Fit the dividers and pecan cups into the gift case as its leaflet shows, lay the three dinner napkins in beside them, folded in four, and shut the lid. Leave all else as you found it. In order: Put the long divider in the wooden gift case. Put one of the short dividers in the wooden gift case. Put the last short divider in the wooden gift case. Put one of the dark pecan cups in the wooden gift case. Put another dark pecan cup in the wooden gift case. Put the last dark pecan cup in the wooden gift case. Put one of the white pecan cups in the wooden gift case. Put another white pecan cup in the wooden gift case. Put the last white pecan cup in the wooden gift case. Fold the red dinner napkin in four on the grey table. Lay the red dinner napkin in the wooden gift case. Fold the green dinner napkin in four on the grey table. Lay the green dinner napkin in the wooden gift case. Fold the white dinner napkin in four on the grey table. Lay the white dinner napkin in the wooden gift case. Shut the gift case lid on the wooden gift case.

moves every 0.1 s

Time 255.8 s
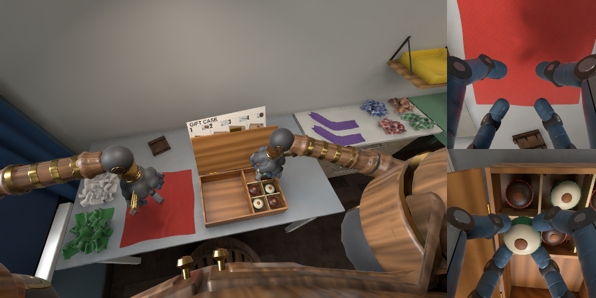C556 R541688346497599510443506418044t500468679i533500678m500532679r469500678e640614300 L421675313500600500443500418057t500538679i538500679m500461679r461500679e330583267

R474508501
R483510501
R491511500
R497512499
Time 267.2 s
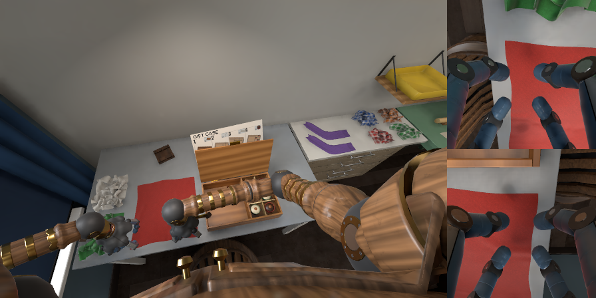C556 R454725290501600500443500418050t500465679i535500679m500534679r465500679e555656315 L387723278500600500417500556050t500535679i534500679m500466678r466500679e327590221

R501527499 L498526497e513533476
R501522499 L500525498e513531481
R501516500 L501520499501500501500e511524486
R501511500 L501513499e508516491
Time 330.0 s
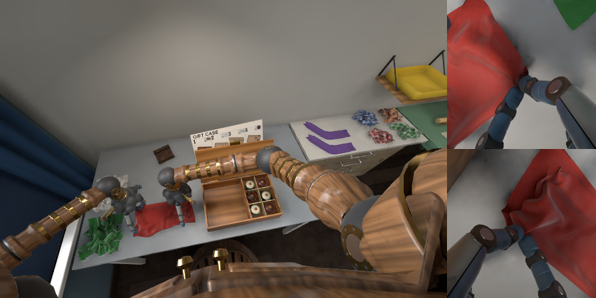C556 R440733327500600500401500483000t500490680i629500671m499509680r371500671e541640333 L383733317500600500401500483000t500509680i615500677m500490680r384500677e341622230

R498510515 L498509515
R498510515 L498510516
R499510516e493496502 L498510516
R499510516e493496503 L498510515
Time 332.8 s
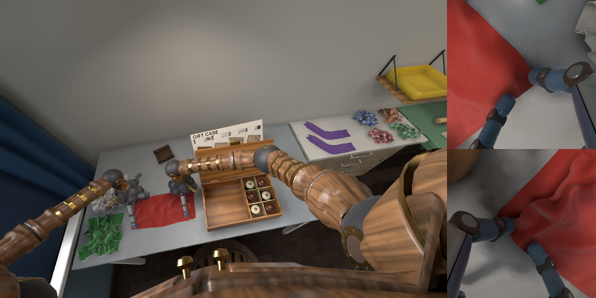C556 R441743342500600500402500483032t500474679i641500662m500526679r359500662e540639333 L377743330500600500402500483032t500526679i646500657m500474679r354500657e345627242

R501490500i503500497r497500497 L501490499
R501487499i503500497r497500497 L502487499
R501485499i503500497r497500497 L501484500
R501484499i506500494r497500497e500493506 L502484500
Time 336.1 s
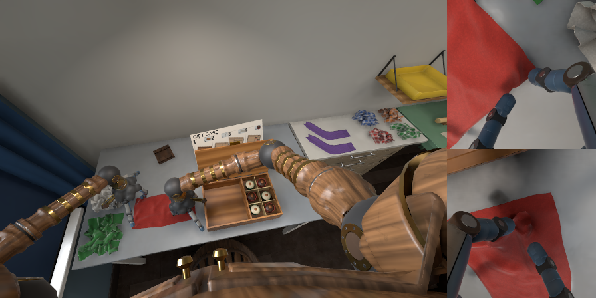C556 R446739318500600501423500436032t500474679i646500657m500526679r354500658e544637336 L377736330500600500402500483032t500526679i646500657m500474679r354500657e342623241

R502512499500500500500
R502512499
R502510499
R502506499
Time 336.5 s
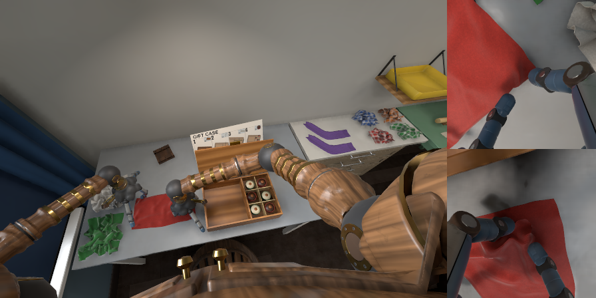C556 R447744317500600500423500436032t500474679i646500657m500526679r354500658e544639334 L377736330500600500402500483032t500526679i646500657m500474679r354500657e342623241

R501503499
hold
R501500499
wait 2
Rt500502500m500499500
Rt500505500m500495500
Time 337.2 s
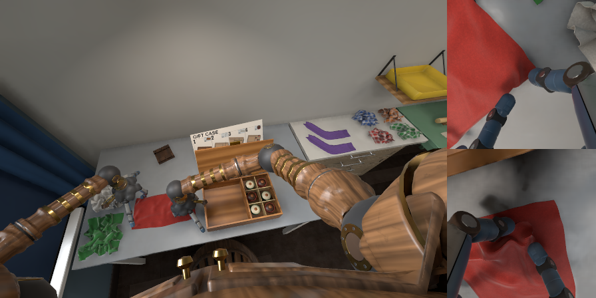C556 R447745317500600500423500436032t500474679i646500657m500526679r354500658e544639334 L377736330500600500402500483032t500526679i646500657m500474679r354500657e342623241

Rt500506500
Rt500506500m500495500
Rt500506500m500495500
Rt500506500m500495500
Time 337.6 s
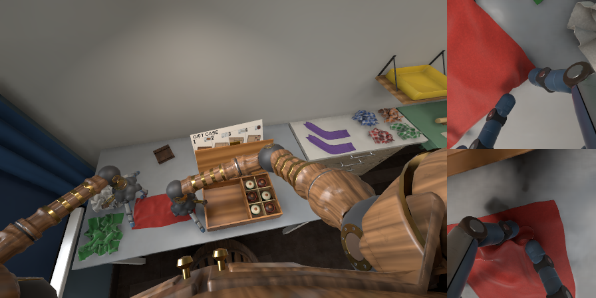C556 R447745317500600500423500436020t500481679i646500657m500521679r354500658e544639334 L377736330500600500402500483032t500526679i646500657m500474679r354500657e342623241

Rt500506500m500494500
Rt500506500m500494500
Rt500506499m500494499
Rt500506499m500493499
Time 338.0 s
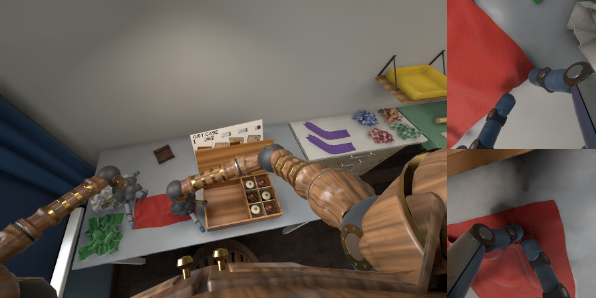C556 R447745317500600500423500436004t500490679i646500657m500514680r354500658e544639334 L377736330500600500402500483032t500526679i646500657m500474679r354500657e342623241

Rt500506499m500494499
Rt500505501m500494500
Rt500507500m500493501
Rt500507496i498500502m500491495r501500501
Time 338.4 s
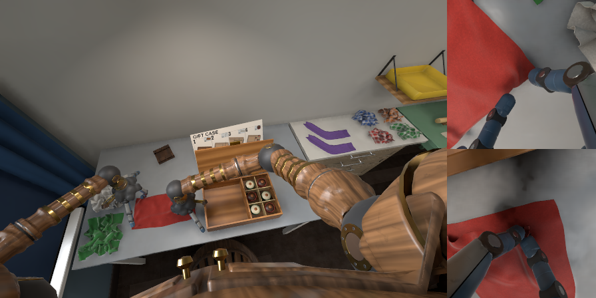C556 R447744318500600500423500436000t500492682i646500657m500511682r354500658e544639334 L377736330500600500402500483032t500526679i646500657m500474679r354500657e342624241

Rt500513493i493500506m500484490r507500506
Rt500518491i493500506m500479487
Ri492500506r508500506
Ri492500506r508500506
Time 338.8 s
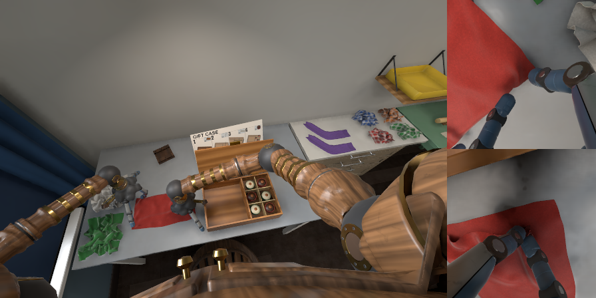C556 R447744318500600500423500436000t500494682i639500663m500512682r361500664e544639334 L377736330500600500402500483032t500526679i646500657m500474679r354500657e342624241

Ri492500506r508500506
Ri492500505r508500505
Ri492500505r508500505
Ri492500505r508500505
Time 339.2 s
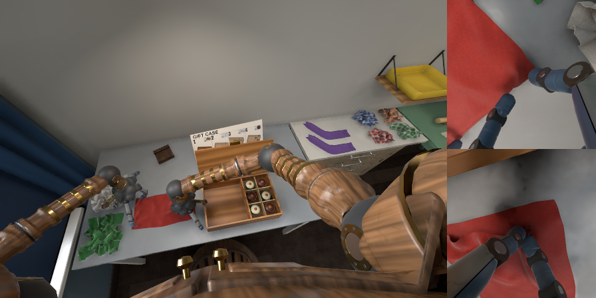C556 R447744318500600500423500436000t500494682i629500670m500512682r372500670e544639334 L377736330500600500402500483032t500526679i646500657m500474679r354500657e342624241

Ri492500505r508500505
R501501499i492500504r508500504
Rr505500502
Ri496500502r503500501
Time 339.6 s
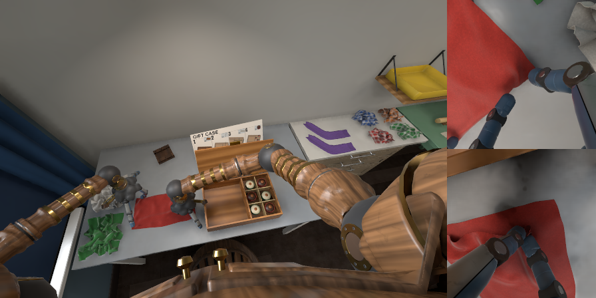C556 R447744318500600500423500436000t500494682i620500675m500512682r380500675e544639334 L377736330500600500402500483032t500526679i646500657m500474679r354500657e342624241

Ri496500501r504500501
Ri497500501r503500501
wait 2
R502500498
R502499497
R503498496
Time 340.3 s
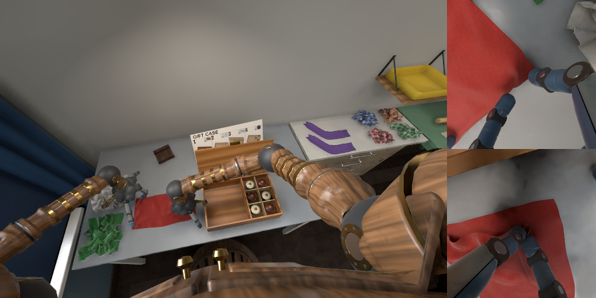C556 R447744317500600500423500436000t500494682i616500677m500512682r384500677e544639334 L377736330500600500402500483032t500526679i646500657m500474679r354500657e342623241

R505496495
R506496494e501497502
R506497493
R506498492
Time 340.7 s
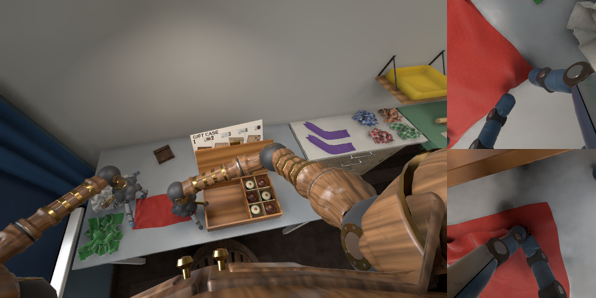C556 R449743315500600501423500436000t500494682i616500677m500512682r384500677e545639334 L377737330500600500402500483032t500526679i646500657m500474679r354500657e342624241

R507499491
R507500492
R507500492
R506500492
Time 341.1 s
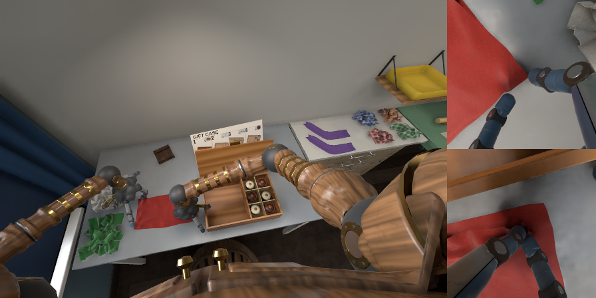C556 R451743311500600501423500436000t500494682i616500677m500512682r384500677e548639334 L377737330500600500402500483032t500526679i646500657m500474679r354500657e342624241

R505500493
R504500495
R503499497
hold
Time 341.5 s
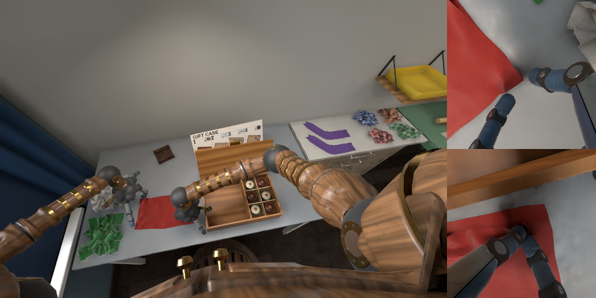C556 R453743309500600501423500436000t500494682i616500677m500512682r384500677e549640333 L377737330500600500402500483032t500526679i646500657m500474679r354500657e342624241

hold
hold
R501499500
R500497501
R499494502
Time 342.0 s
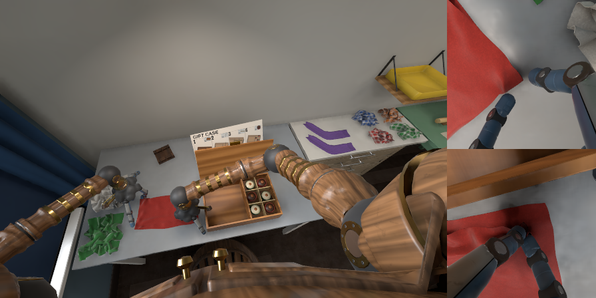C556 R452742310500600500423500436000t500494682i616500677m500512682r384500677e549640334 L377737330500600500402500483032t500526679i646500657m500474679r354500657e342624241

R498492503
R497489505
R496486506
R495484505501500498500
